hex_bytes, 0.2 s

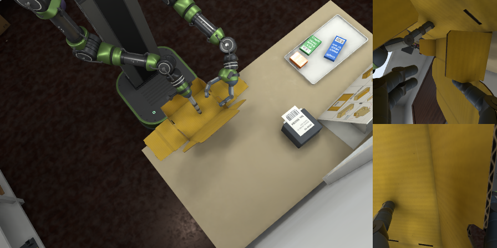R -200 1514 608, 13 98 -15, -61 20 76, 126, tips 0 -75 145, 12 73 147, -12 74 147. L -78 1416 575, -56 20 -80, 81 34 -48, 55, tips 0 37 145, 12 -35 146, -12 -35 147. Base. Camera 2334, -13 94 31, 99 14 0

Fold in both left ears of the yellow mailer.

80080080080080080013A8008008008008008008008008008727467A793D81B7F6908800800800800800800800800800800800800
